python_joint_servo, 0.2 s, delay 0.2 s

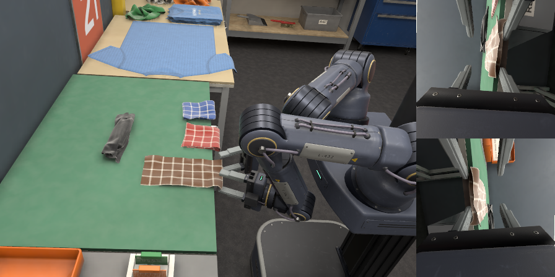R joints -50 104 -30 122 28 -105 -59, 444 -29 763, 93 36 -6, 6 0 100, 58. L joints -6 89 -9 123 -18 -112 -108, 444 53 762, 92 -39 -6, -6 0 -100, 58. Torso joints 473. Base. Camera 547 726 1443, -5 -79 -61, -100 1 7
right.servo_j([-0.873, 1.815, -0.530, 2.128, 0.486, -1.835, -1.036])
right.gripper.move(0.058)
left.servo_j([-0.096, 1.549, -0.163, 2.144, -0.310, -1.957, -1.879])
left.gripper.move(0.058)
torso.move(0.473)
base.move(0.000, 0.000, 0.000)

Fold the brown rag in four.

right.servo_j([-0.867, 1.804, -0.555, 2.109, 0.470, -1.815, -1.034])
left.servo_j([-0.101, 1.530, -0.166, 2.124, -0.307, -1.933, -1.871])
